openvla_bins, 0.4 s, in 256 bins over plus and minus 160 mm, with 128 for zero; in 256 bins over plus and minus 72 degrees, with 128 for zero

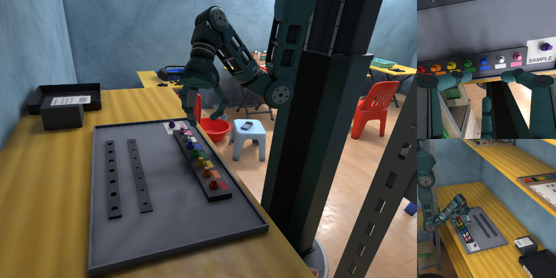R -26 -55 724, -5 88 46, 31 -43 85, 60, tips 0 -38 145, 33 19 144, -33 19 144. Base. Camera 394, 5 -89 -46

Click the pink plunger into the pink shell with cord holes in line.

done
